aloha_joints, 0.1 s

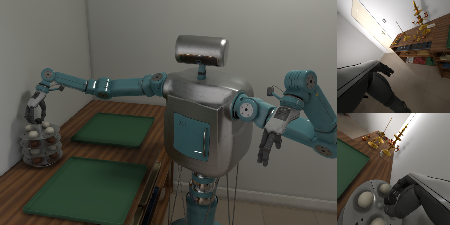R joints 67 63 -14 45 71 -83 -43, 515 -647 226, 0 1 -100, 98 18 1, 33, tips 15 22 124, 21 70 125, 4 71 125. L joints 24 82 38 119 91 -107 25, 358 440 402, 0 0 -100, -100 0 0, 96, tips 15 12 123, 21 -106 124, 4 -106 125. Torso joints 278. Base. Camera 1150 709 841, -71 -59 -38, -65 76 2
[0.414, 1.425, 0.661, 2.078, 1.585, -1.875, 0.436, 1.00, 0.015, 0.012, 0.123, 0.021, -0.106, 0.124, 0.004, -0.106, 0.125, 1.167, 1.106, -0.245, 0.784, 1.245, -1.450, -0.757, 0.35, 0.015, 0.022, 0.124, 0.021, 0.070, 0.125, 0.004, 0.071, 0.125, 0.278, 0.000, 0.000, 0.000]

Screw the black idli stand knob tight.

[0.414, 1.425, 0.662, 2.080, 1.586, -1.876, 0.437, 1.00, 0.015, 0.012, 0.123, 0.021, -0.106, 0.124, 0.004, -0.106, 0.125, 1.319, 1.059, -0.293, 0.607, 1.221, -1.514, -0.980, 0.27, 0.015, 0.026, 0.124, 0.021, 0.066, 0.125, 0.004, 0.066, 0.125, 0.278, 0.000, 0.000, 0.000]
